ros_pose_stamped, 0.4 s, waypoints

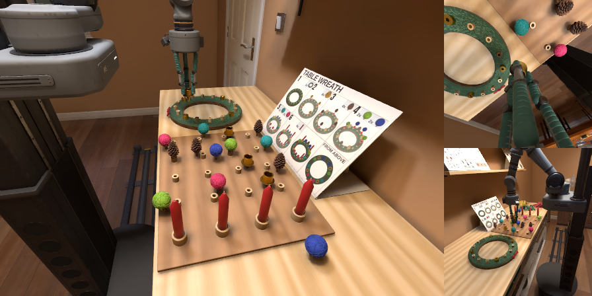R 367 208 188, 0 -1 -100, 0 -100 1, 27. Base. Camera 308 -585 457, 20 80 -56, 97 -23 3
pose: {position: {x: 0.3673, y: 0.2076, z: 0.1882}, orientation: {x: 1.000, y: 0.002, z: -0.001, w: 0.006}}
gripper: {position: 0.0269}
base: {forward: 0.0000, left: 0.0000, turn_left: 0.000}

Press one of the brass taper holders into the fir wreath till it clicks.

pose: {position: {x: 0.3658, y: 0.2859, z: 0.1557}, orientation: {x: 1.000, y: 0.003, z: 0.001, w: 0.001}}
gripper: {position: 0.0176}
